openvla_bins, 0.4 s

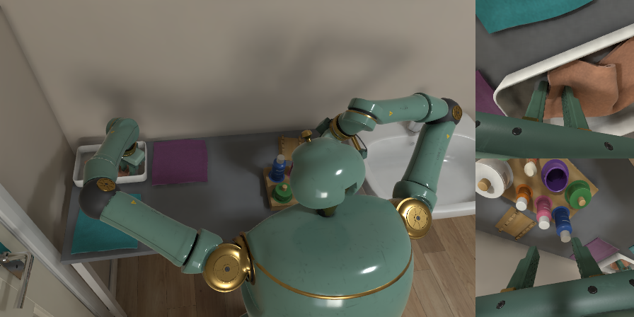R 220 -31 1025, -39 36 84, -56 63 -53, 48. L -371 37 1184, -18 56 81, -89 -44 12, 23. Base. Camera 996, 6 -61 -79

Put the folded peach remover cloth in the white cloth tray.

128 128 128 128 128 128 112 125 126 128 127 128 128 34 128 128 128
